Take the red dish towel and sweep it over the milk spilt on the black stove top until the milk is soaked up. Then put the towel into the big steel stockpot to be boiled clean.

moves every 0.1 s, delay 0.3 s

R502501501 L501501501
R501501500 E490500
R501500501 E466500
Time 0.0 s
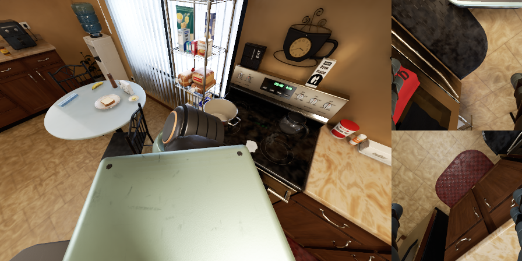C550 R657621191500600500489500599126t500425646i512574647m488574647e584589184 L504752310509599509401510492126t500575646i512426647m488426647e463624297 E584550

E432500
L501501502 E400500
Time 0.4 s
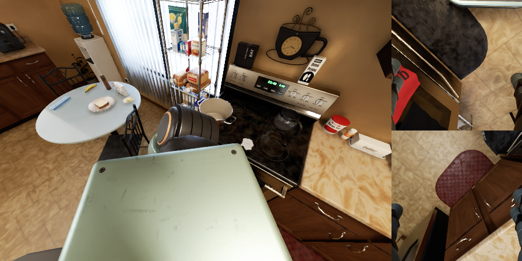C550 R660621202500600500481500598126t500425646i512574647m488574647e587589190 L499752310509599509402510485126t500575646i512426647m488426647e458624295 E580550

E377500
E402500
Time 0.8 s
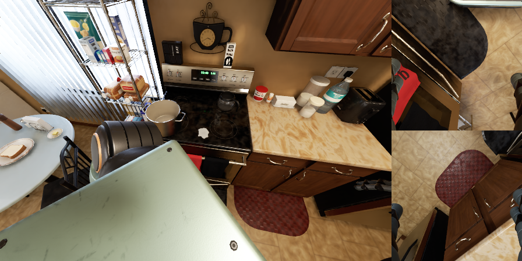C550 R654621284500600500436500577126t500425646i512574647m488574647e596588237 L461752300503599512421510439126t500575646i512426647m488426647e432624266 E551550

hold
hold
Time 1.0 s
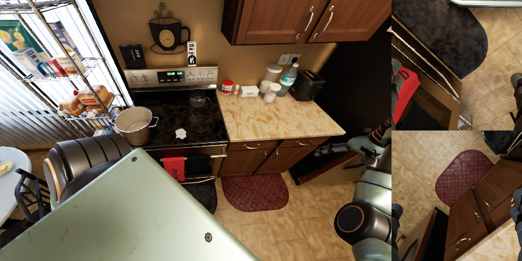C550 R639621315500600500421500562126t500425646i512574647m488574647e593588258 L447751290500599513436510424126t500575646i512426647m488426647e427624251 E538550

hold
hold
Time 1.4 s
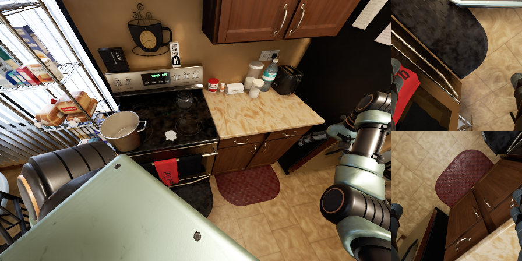C550 R633621325500600500417500556126t500425646i512574647m488574647e591588264 L443752286500599513441510420126t500575646i512426647m488426647e425624246 E534550

L502482510501495499500t500488500i500511500m500511500
L503472516503493499500i500512500m500512500
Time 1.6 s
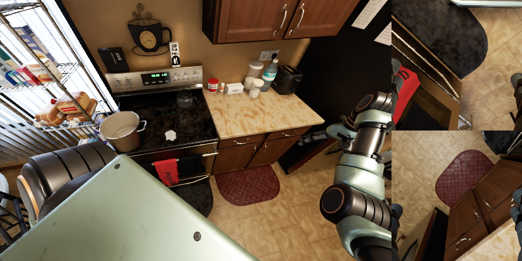C550 R633621325500600500417500556126t500425646i512574647m488574647e591588264 L443752286500599513442510419126t500575646i512426647m488426647e425624246 E534550

L504464520503491499500t500490499i500511499m500511499
L505458523504489499500t500493499i500510499m500510499
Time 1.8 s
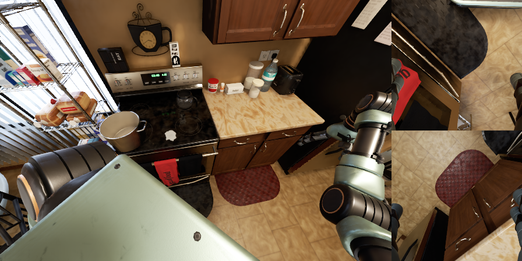C550 R633621325500600500417500556126t500425646i512574647m488574647e591589264 L444749287499599513443510418126t500573646i512429647m488429647e425624245 E534550

L505456525504488499500t500494500i500511500m500511500
L505454526504488498500t500494500i500512500m500512500
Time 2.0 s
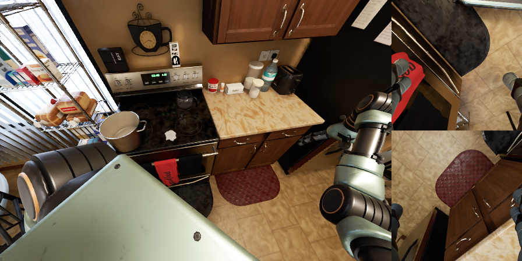C550 R633621325500600500417500556126t500425646i512574647m488574647e591589264 L444742291499599515448513415109t500564646i512438647m488438647e422622243 E534550

L506454526504488498500t500494500i500513500m500513500
L506455525504488499500t500492500i500511500m500511500
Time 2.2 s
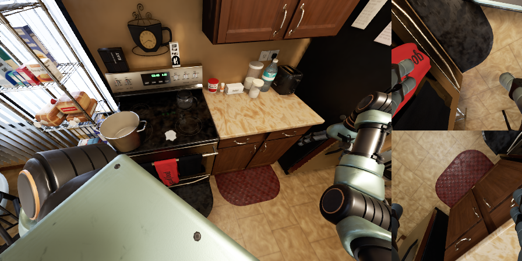C550 R633621325500600500417500556126t500425646i512574647m488574647e591589264 L446733295499598518456516412098t500559645i512444646m488444646e418619241 E534550

L505454526504488499500t500492500i500505500m500505500
L505455528504488499500t500491500i500503500m500503500
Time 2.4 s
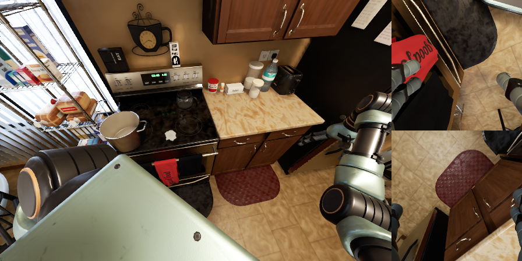C550 R633621325500600500417500556126t500425646i512574647m488574647e591589264 L447722301498598521464519409088t500556646i512451647m488451647e413616240 E534550

L506458531504488498500t500491500
L506461536505487498500t500499500i500505500m500505500
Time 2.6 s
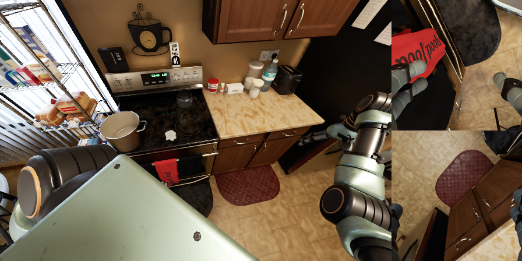C550 R633621325500600500417500556126t500425646i512574647m488574647e591589264 L448715305497597523470521407079t500553645i512457646m488457646e409614241 E534550

L505465539505487498500t500487499i500514499m500514499
L505470543505487498500t500496500i500503500m500503500
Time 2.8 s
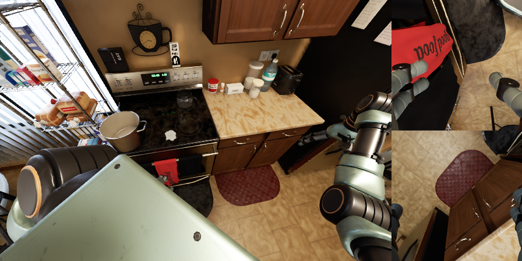C550 R633621325500600500417500556126t500425646i512574647m488574647e591589264 L449705310496597525479524405072t500548646i512458647m488458647e405612243 E534550

L505474546505487497500t500499500i500496500m500496500
L503482546504488497500
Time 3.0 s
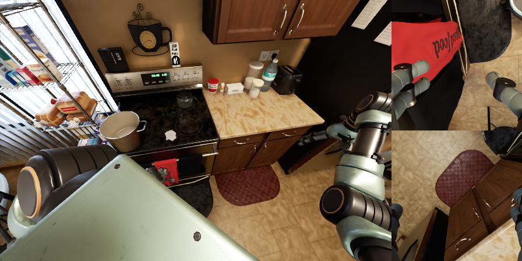C550 R633621325500600500417500556126t500425646i512574647m488574647e591589264 L450694320495595529491529405066t500544646i512461647m488461647e402611249 E534550

L503489543504490498500t500502500
L502494534503492499500
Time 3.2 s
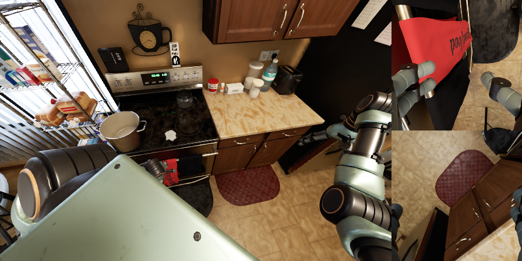C550 R633621325500600500417500556126t500425646i512574647m488574647e591589264 L452687329493594532501532405055t500538645i512466646m488466646e399611257 E534550

L502496525502494499500
L500498515
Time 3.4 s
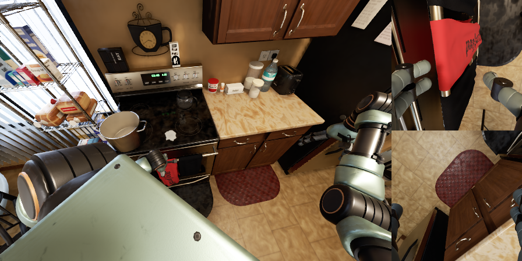C550 R633621325500600500417500556126t500425646i512574647m488574647e591589264 L452684338493594534509535407063t500541645i512461646m488461646e398612266 E534550

L500500506501499500500
L499501501
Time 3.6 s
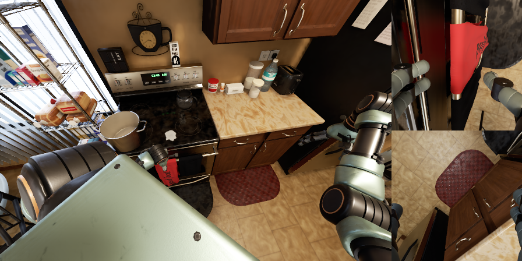C550 R633621324500600500417500556126t500425646i512574647m488574647e591589264 L453682345491593536515537408064t500541645i512460646m488460646e400613271 E534550

hold
L499503501t500496500i500504500m500504500
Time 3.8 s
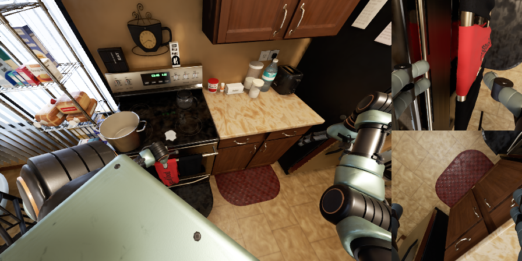C550 R633621324500600500417500556126t500425646i512574647m488574647e591589264 L453682347491593536517537409064t500541645i512460646m488460646e400614274 E534550

L496512501t500495500i500505500m500505500
L492521500500499500500t500495500i500505500m500505500
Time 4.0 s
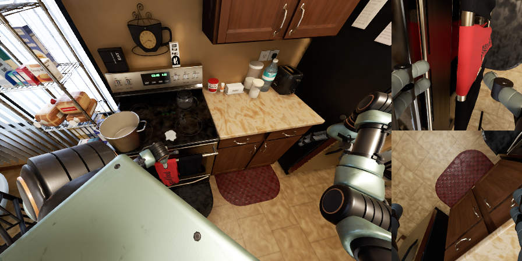C550 R633621324500600500417500556126t500425646i512574647m488574647e591589264 L453682347491593537517538409064t500541645i512460646m488460646e401614274 E534550

L490530501t500495500i500505500m500505500
L491536504t500495500i500505500m500505500
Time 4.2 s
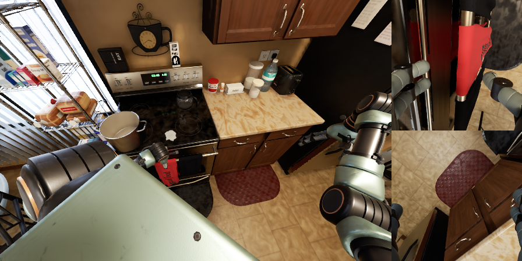C550 R633621324500600500417500556126t500425646i512574647m488574647e591589264 L453682347491593537517538409063t500540645i512460646m488460646e401614273 E534550

L493536507t500495500i500505500m500505500
L494533509t500495500i500505500m500505500
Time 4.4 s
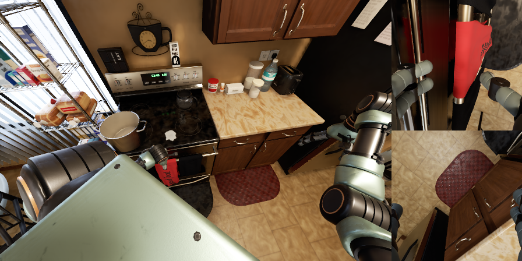C550 R633621324500600500417500556126t500425646i512574647m488574647e591589264 L451686347491593537517538409056t500537646i512464646m488464646e401615272 E534550

L496524509t500495500i500505500m500505500
L498517508t500495500i500505500m500505500
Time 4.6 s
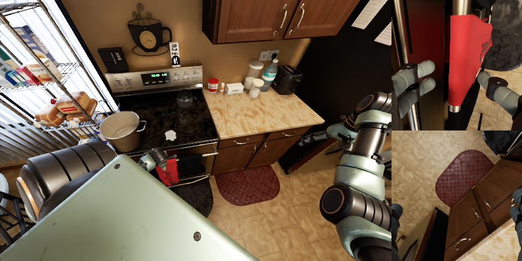C550 R633621325500600500417500556126t500425646i512574647m488574647e591589264 L449696347490593537518538409049t500533646i512467646m488467646e404617270 E534550

L499512505t500495500i500505500m500505500
L499507503t500495500i500505500m500505500
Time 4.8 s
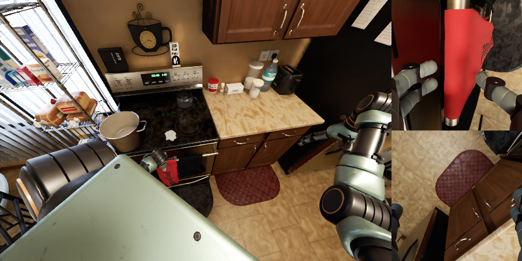C550 R633621325500600500417500556126t500425646i512574647m488574647e591589264 L448701349490593537518538409045t500531646i512469647m488469647e407619270 E534550

Lt500495500i500505500m500505500
Lt500495500i500505500m500505500
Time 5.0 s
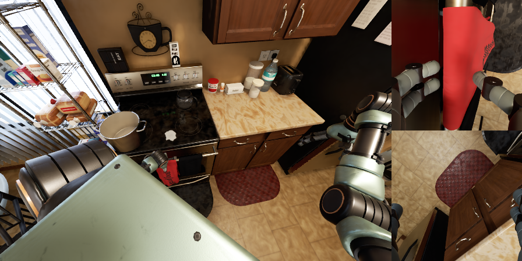C550 R633621324500600500417500556126t500425646i512574647m488574647e591589264 L447705350491593537518538409037t500527646i512473646m488473646e409621270 E534550

Lt500495500i500505500m500505500
Lt500495500i500505500m500505500
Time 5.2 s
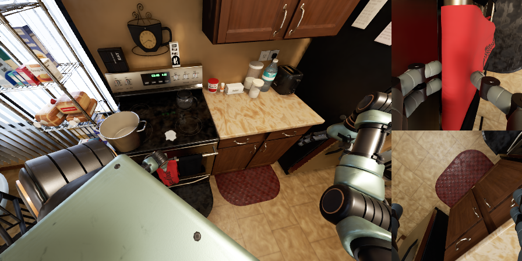C550 R633621324500600500417500556126t500425646i512574647m488574647e591589264 L447706351491593537518538409031t500524646i512476646m488476646e410621271 E534550

Lt500495500i500505500m500505500
L500500501t500495500i500505500m500505500
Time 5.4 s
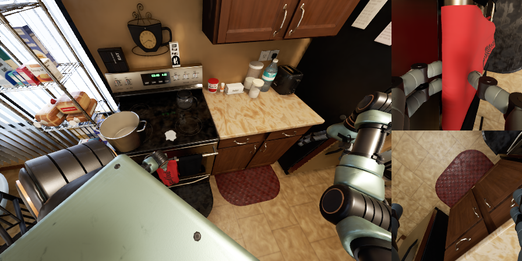C550 R633621324500600500417500556126t500425646i512574647m488574647e591589264 L447706351491592537518538409025t500521646i512479646m488479646e410621271 E534550

L500498500t500495500i500506500m500506500
L500497499t500495500i500506500m500506500
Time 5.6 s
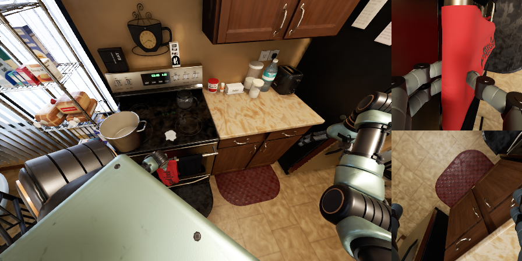C550 R633621324500600500417500556126t500425646i512574647m488574647e591589264 L447706351491592537518538409020t500518646i512481647m488481647e410621271 E534550

L500496499t500493499i500508499m500508499
L501495498t500498499i500509498m500509498
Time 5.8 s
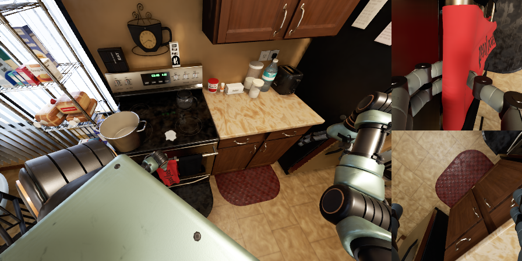C550 R633621324500600500417500556126t500425646i512574647m488574647e591589264 L447706351491592537518538409018t500516646i512482647m488482647e410621271 E534550

L501494498t500490496i500510496m500510496
L501493497t500475488i500521491m500522491
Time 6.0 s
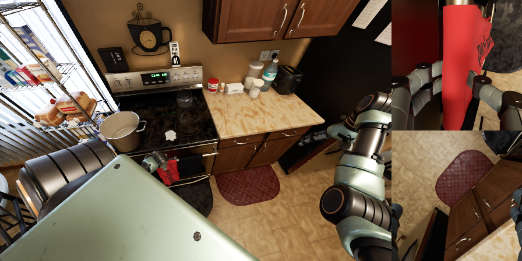C550 R633621324500600500417500556126t500425646i512574647m488574647e591589264 L447705350491593537518538409018t500517647i512481648m488481648e410621270 E534550

L501494497t500463479i500531485m500531485
L501494497t500459475i500535483m500535483
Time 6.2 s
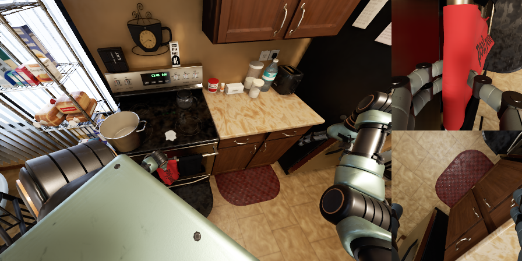C550 R633621324500600500417500556126t500425646i512574647m488574647e591589263 L447704350491593537518538409020t500518648i512481649m488481649e409621270 E534550

L501492496t500460475i500534483
L501490496m500535482
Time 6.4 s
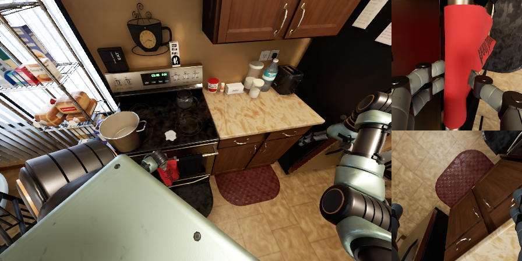C550 R633621324500600500417500556126t500425646i512574647m488574647e591589263 L447703349491593537518538409021t500518648i512481649m488480649e409620270 E534550

L502489495
L502488495
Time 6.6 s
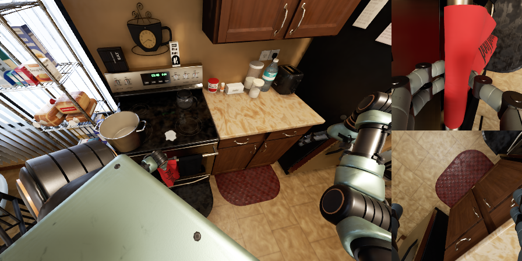C551 R633621324500600500417500556126t500425646i512574647m488574647e591589262 L447703349491593536518538409020t500518647i512481649m488480649e409620269 E534550

L502489495
L499498497t500476485i500525488m500524488
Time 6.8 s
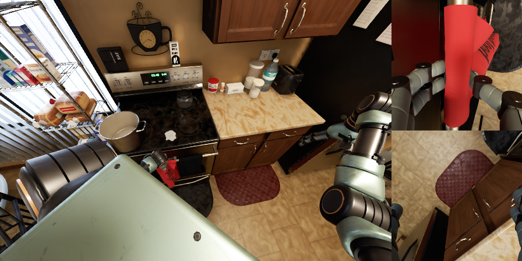C551 R633621324500600500417500556126t500425646i512574647m488574647e591589262 L447703348490593536518537409020t500518647i512481649m488480649e408620269 E534550

R499502506 L500498502
L500494502t500480487i500522489m500521489
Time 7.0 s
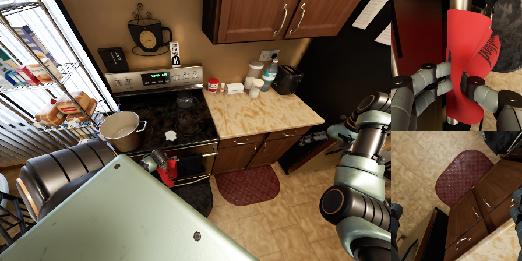C550 R633621324500600500417500556126t500425646i512574647m488574647e591589264 L448699348491592537518538409000t500501640i512491645m488492644e407619270 E534550

L501488500t500479486i500522488m500522489
L502483500
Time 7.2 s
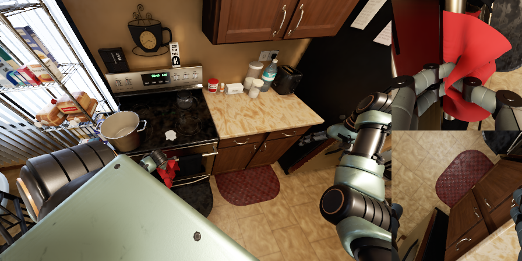C550 R633621325500600500417500556126t500425646i512574647m488574647e591589264 L448699348491592537518538409000t500501640i512492645m488492644e406618270 E534550

L503475505501500500500
L503469511m500522488
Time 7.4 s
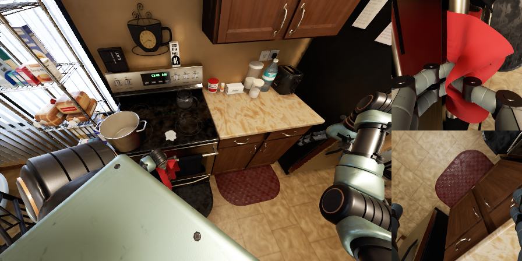C550 R633621324500600500417500556126t500425646i512574647m488574647e591589263 L448697347490593537518538409000t500501640i512492645m488492645e405618269 E534550

L504465516501500500500
L504462518502500501500
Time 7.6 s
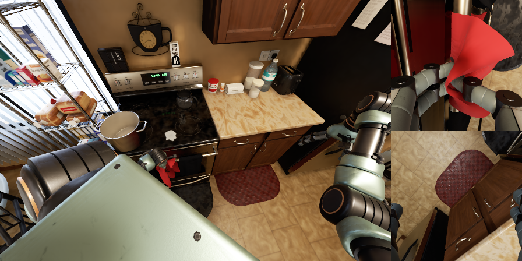C550 R633621324500600500417500556126t500425646i512574647m488574647e591589264 L449692347491592537518538409000t500502640i512492645m488492645e403616270 E534550

L504463517502500501500
L504468514
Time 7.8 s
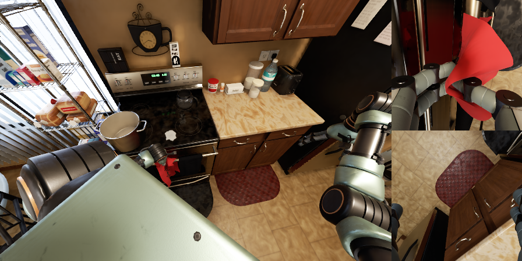C550 R633621324500600500417500556126t500425646i512574647m488574647e591589264 L449685350491592538518539410000t500502640i512492645m488492645e400614274 E534550

L503475511501501500500
L502482509
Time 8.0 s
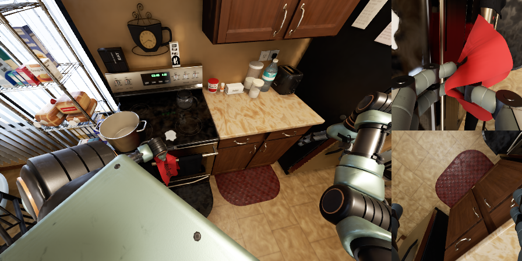C550 R633621324500600500417500556126t500425646i512574647m488574647e591589264 L450677353490591540517541410000t500502640i512492645m488492645e397610279 E534550

L501491506
L500497503
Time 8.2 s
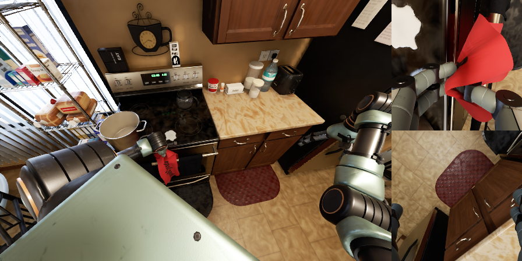C550 R633621324500600500417500556126t500425646i512574647m488574647e591589264 L451670356490591540517541411000t500502640i512492645m488492645e394606285 E534550

hold
L500501501501500500500
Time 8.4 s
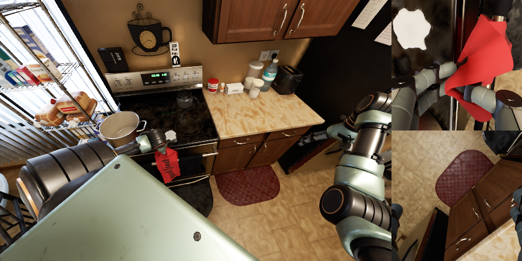C550 R633621324500600500417500556126t500425646i512574647m488574647e591589264 L451667357490591541517542411000t500502640i512492645m488492645e393603289 E534550

hold
hold
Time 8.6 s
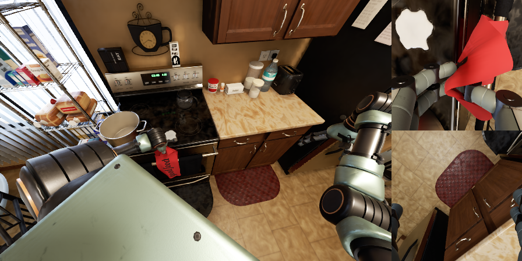C550 R633621324500600500417500556126t500425646i512574647m488574647e591589264 L452666357490591541517542411000t500502640i512492645m488492645e392603290 E534550

L499501502
hold
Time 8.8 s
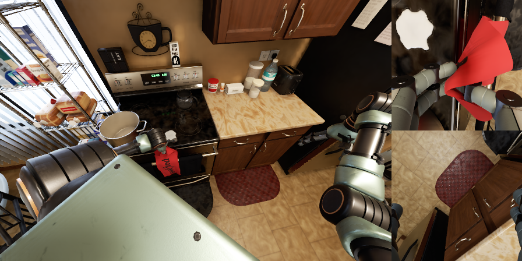C550 R633621324500600500417500556126t500425646i512574647m488574647e591589264 L452666357490590542517543411000t500502640i512492645m488492645e392603290 E534550

hold
hold
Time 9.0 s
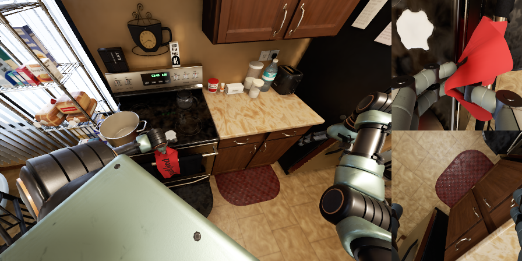C550 R633621324500600500417500556126t500425646i512574647m488574647e591589264 L452666357490590542517543411000t500502640i512492645m488492645e392603290 E534550

hold
hold
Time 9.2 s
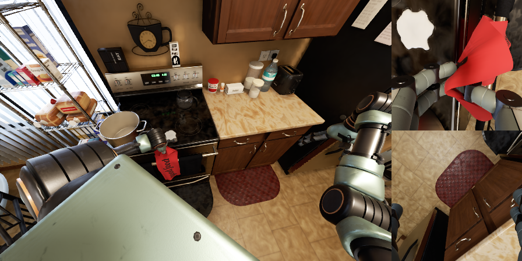C550 R633621324500600500417500556126t500425646i512574647m488574647e591589264 L452666357490590542517543411000t500502640i512492645m488492645e392603290 E534550

hold
hold
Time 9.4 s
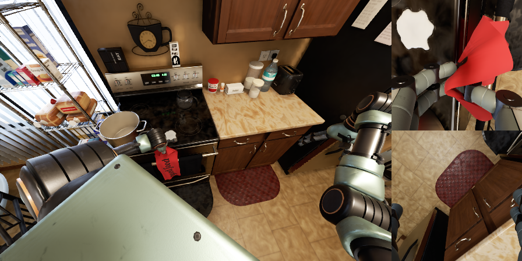C550 R633621324500600500417500556126t500425646i512574647m488574647e591589264 L452666357490590542517543411000t500502640i512492645m488492645e392603290 E534550

hold
hold
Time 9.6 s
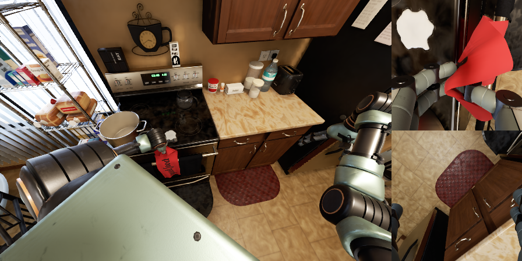C550 R633621324500600500417500556126t500425646i512574647m488574647e591589264 L452666357490590542517543411000t500502640i512492645m488492645e392603290 E534550

hold
hold
